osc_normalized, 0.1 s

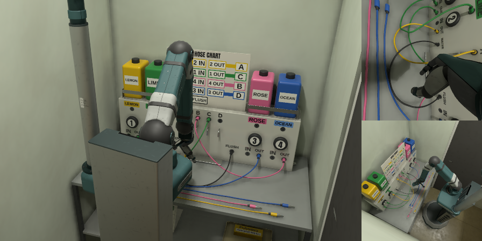R 497 67 139, 11 -43 -90, 65 72 -26, 27, tips 15 18 124, 15 76 125, 6 43 74. Base. Camera -816 -519 1072, 80 39 -45, 45 -89 1

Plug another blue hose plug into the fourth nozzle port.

[-0.082, 0.154, -0.016, 0.127, 0.006, -0.126, 0.44, 0.000, 0.000, 0.000, 0.000, 0.000, 0.000, 0.000, 0.000, 0.000, 0.000, 0.000, 0.000]
